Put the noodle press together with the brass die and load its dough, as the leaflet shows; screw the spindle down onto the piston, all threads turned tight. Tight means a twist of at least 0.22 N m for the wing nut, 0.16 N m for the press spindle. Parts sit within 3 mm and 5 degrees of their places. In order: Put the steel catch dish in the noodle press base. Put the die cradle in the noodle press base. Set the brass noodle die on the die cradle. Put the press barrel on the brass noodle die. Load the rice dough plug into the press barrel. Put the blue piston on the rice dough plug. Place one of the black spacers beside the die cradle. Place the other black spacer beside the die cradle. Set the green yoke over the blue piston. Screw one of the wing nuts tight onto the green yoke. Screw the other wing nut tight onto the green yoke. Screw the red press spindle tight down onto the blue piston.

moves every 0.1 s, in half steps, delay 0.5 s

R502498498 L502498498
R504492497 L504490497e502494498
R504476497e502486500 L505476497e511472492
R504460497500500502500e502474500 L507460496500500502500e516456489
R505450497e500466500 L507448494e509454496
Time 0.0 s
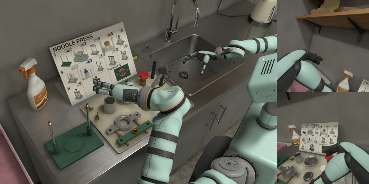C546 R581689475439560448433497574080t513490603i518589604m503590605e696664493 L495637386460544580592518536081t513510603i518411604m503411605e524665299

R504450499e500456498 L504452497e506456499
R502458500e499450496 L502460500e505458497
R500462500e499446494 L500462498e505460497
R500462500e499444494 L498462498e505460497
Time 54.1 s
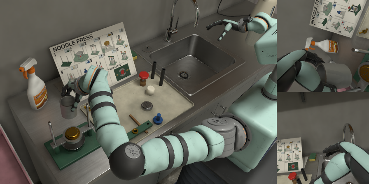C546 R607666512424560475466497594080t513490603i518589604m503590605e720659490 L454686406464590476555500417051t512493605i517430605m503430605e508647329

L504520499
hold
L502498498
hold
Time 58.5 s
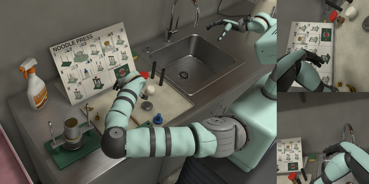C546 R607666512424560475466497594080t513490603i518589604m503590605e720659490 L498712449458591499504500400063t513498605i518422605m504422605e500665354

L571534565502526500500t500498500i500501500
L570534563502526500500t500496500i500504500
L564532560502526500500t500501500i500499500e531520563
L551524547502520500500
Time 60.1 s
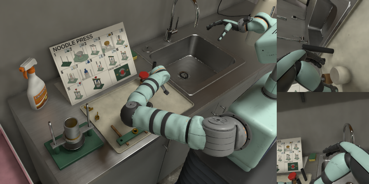C546 R607666512424560475466497594080t513490603i518589604m503590605e720659490 L541735490463590521451499413058t513496605i518425605m504425605e513684396

L501512496t500497500i500503500m500501500
L499504496t500501500i500499500m500501500
hold
L500498498
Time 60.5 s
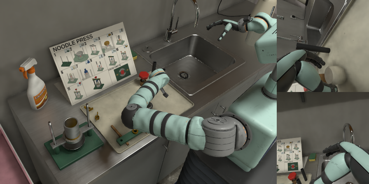C546 R607666512424560475466497594080t513490603i518589604m503590605e720659490 L541740490463590521451500413054t513493605i518428605m504426605e514687396

Lt500498500i500503500m500503500
Lt500495500i500505500m500505500
Li500505500m500505500
Lt500496500i500505500m500505500
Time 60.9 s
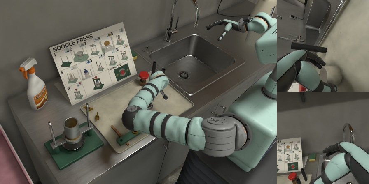C546 R607666512424560475466497594080t513490603i518589604m503590605e720659490 L541742490462590521451499413051t513492605i518429605m504428605e514689396

Lt500496500i500505500m500505500
Lt500496500m500505500
Lt500500499i501500500m500501500
Lt500496500i500502500
Lt500495499m500500499
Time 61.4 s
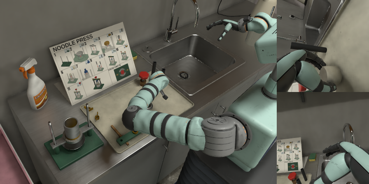C546 R607666512424560475466497594080t513490603i518589604m503590605e720659490 L541742490463590521451499413042t513488605i518434605m504433605e514689396

Lt500494499i500504499m500502499
Lm500503499
Lt500495500i500504500
hold
L499494496m500502500
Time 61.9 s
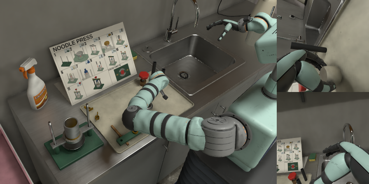C546 R607666512424560475466497594080t513490603i518589604m503590605e720659490 L541742490463590521451499413038t513486604i518436605m504436605e514689396

L499478496t500494499i500504499m500502500
L496464493
L484458481502494500500
L471456467502488500500
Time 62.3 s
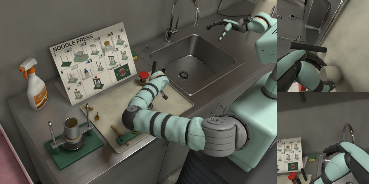C546 R607666512424560475466497594080t513490603i518589604m503590605e720659490 L541742490463590521451499413036t513485604i518437605m504437605e514689396

L455452452500482500500
L443450440500478500500
L436448438500478500500
L436446436498476500500i499504500m500503500
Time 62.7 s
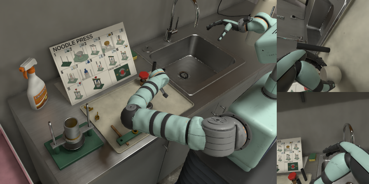C546 R607666512424560475466497594080t513490603i518589604m503590605e720659490 L540737489462590521451500413034t513485604i518438605m504437605e513687395

L436446436498476500500
L438448435498476500500
L438446435500476500500
L436446436500476500500t501497500i500502500m500501500
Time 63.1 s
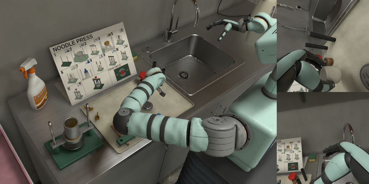C546 R607666512424560475466497594080t513490603i518589604m503590605e720659490 L527726476460590515466501406034t513484604i518438605m504437605e505679382

L436446436498474500500t501498500
L436446436498474500500i500501500
L436444436500476500500t500499500m500500499
L438446435500476500500
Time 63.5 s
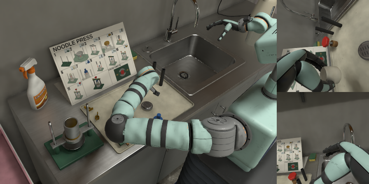C546 R607666512424560474466497594080t513490603i518589604m503590605e720659490 L513714462458590507484501401033t513484604i517439605m504438605e500670368

L438446435498476500500t499499500
L436446438498476500500
L436444438500476500500t499498500
L438446437500476500500t500496499
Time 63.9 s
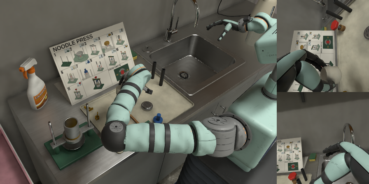C546 R607666512424560475466497594080t513490603i518589604m503590605e720659490 L498703448457590499503500400034t513485604i518439606m504438605e500661354

L438446435500476502500i500502499
L438446437498476502500
L438448437498474500500t500496500i500503499m500502500
L438452437500476500500t500494499i500504499
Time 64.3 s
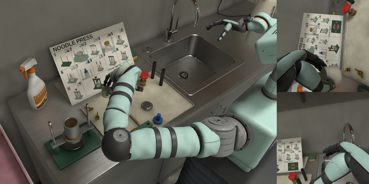C546 R607666512424560475466497594080t513490603i518589604m503590605e720659490 L484691434458590491521500402035t513486605i518439606m504438605e502652342

L440468439500478500500
L446490446500478500500
L458518456498482502500t500495500
L471542467498488502500
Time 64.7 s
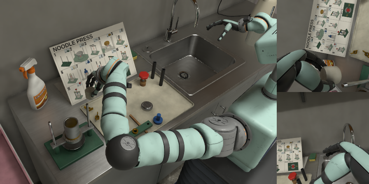C546 R607666512424560475466497594080t513490603i518589604m503590605e720659490 L471681422460590484537500407034t513485604i518438605m504438605e505647335

L482564481
L492578489500496500500e499514496
L499566494t500496499i500502500
L504546497t500497499
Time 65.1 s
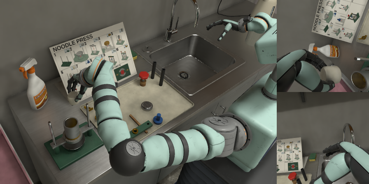C546 R607666512424560475466497594080t513490603i518589604m503590605e720659490 L458677410464591478552500414033t513484604i518439605m504438605e508645330

L504530499t500498500m500501500
L504518499i500501500
L502508500i500502500
Li500501500
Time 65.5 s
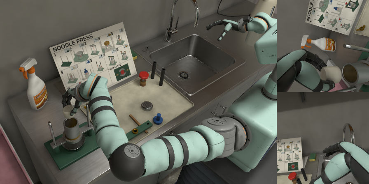C546 R607666512424560475466497594080t513490603i518589604m503590605e720659490 L454693406465590476556500417033t512484605i518439605m504438605e508647328

Lt501498500
hold
hold
L502502500t500498500i500501500
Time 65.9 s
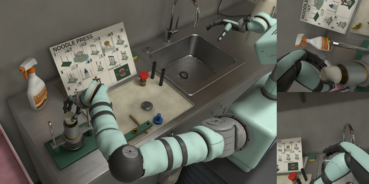C546 R607666512424560475466497594080t513490603i518589604m503590605e720659490 L454700406465590476556500417034t512485605i518439605m504438605e508650328

L502510502
L500510500498500502500
L500508498t499498499m499500500
L502506498500500500500
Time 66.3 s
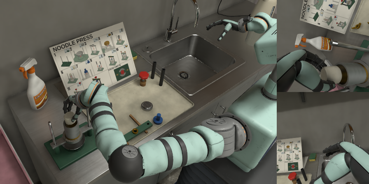C546 R607666512424560475466497594080t513490603i518589604m503590605e720659490 L454700406465590476556500417034t513485605i518439605m504438605e508650328

L504508499i500501500
L502512500t500498500m500501500
L502514500t500495500i500503500
L502514500
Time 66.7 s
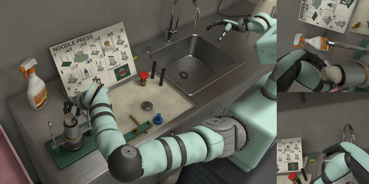C546 R607666512424560475466497594080t513490603i518589604m503590605e720659490 L454702406464590475556500417035t513485605i518438605m504438605e507651329

L502512498t500496500i500502500
L502504498t500499500i500501500
Lt500501500i500499500m500499500
Lt500502500i500498500m500498500
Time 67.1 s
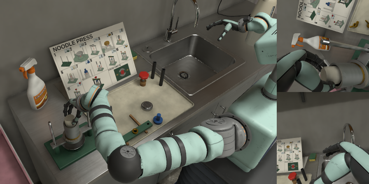C546 R607666512424560475466497594080t513490603i518589604m503590605e720659490 L454705406464590475556500417035t512486604i518438606m503438605e507652329

Lt500503500i500497500m500497500
Lt500503500i500496500m500497500
Lt500506500i500491500m500494500
L502496498t500508500i500487500m500492500
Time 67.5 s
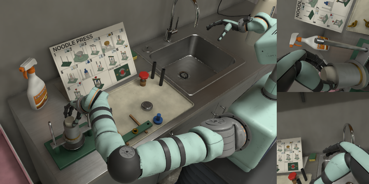C546 R607666512424560475466497594080t513490603i518589604m503590605e720659490 L454707406464590475556500417035t512486605i518438606m503438606e507653329

Lt500506500i500488499
Li500496500
Lt500504500i500498500m500495500
Lt500506500i500497500m501493500
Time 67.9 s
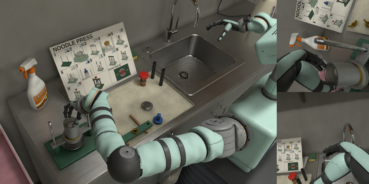C546 R607666512424560475466497594080t513490603i518589604m503590605e720659490 L454707406464590475556500417040t512488605i518436606m503435606e507653329

hold
hold
L502504500
L500518500i500499500
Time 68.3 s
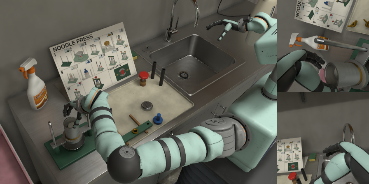C546 R607666512424560475466497594080t513490603i518589604m503590605e720659490 L454707406464590475556500417056t512495605i518424605m503427606e507653329

L500524500
L502520498
L502512498
L502504500
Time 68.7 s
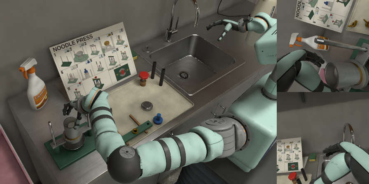C546 R607666512424560475466497594080t513490603i518589604m503590605e720659490 L454707406464590475556500417066t512500605i518421605m504421606e507653329

hold
hold
Lt501496500i500505500m500504500
Lt501492500
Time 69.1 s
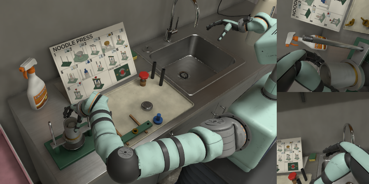C546 R607666512424560475466497594080t513490603i518589604m503590605e720659490 L454713406464590475556499417067t512500605i518421605m504421606e506655330

Lt500497500i500505500m500505500
Lt500497500i500505500m500505500
Lt500503500m500505500
Lt500497500i500502500m500500499
Lt500491500i500504500m500501499
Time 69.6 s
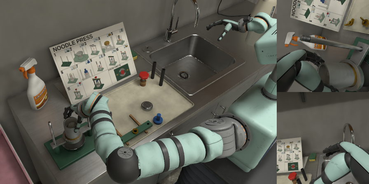C546 R607666512424560475466497594080t513490603i518589604m503590605e720659490 L454713406464590475556499417063t513499605i518423605m504422606e506655330

Lt501483499i500508500m500502499
L502494498i500509500m500503500
L502488498t501484498i499512499m500506499
L500486498m500507500
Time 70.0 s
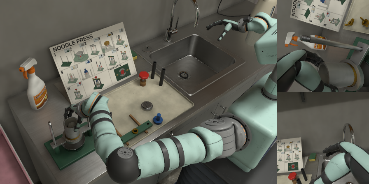C546 R607666512424560475466497594080t513490603i518589604m503590605e720659490 L454713406464590475556500417056t513497605i518428605m504428606e506655330

L498490498
L497494496t500484499
L500494498
hold
